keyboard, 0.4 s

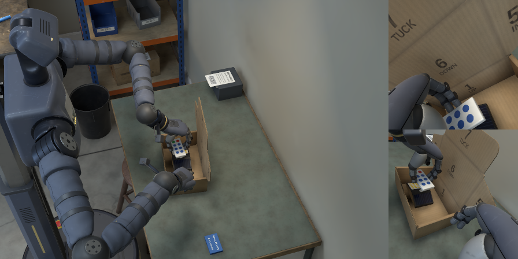R -67 1384 1009, -19 97 17, 65 -1 76, 78, tips 15 0 125, 23 93 125, 7 93 126, -10 40 66, -21 39 60. L -57 1429 1227, 3 100 1, -96 3 -28, 35, tips 14 -15 124, 24 -65 126, 6 -65 125, -10 -43 56, -22 -42 51. Base. Camera 1543, 0 74 68, 100 0 0

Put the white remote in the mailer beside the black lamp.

R> x1 L> d15 f2 s71 e7 x15
